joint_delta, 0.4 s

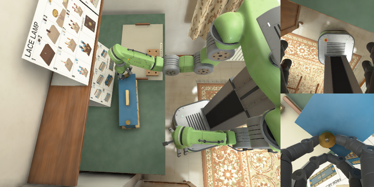R joints 22 11 50 55 114 155 62, 556 -382 152, 0 0 -100, 86 50 0, 20, tips 17 -18 146, 18 18 146, -18 5 145, -18 -5 145. L joints -16 -55 93 81 104 165 -150, 374 120 178, 1 0 -100, 0 -100 0, 126, tips 18 74 147, 18 -74 147, -18 -74 147, -18 74 147. Torso joints 753. Base. Camera 514 168 1213, -2 -34 -94, -96 27 -8

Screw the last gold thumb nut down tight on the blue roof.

R502504482521477526603485t501527487i496465481m500469478r500532478 B500500500
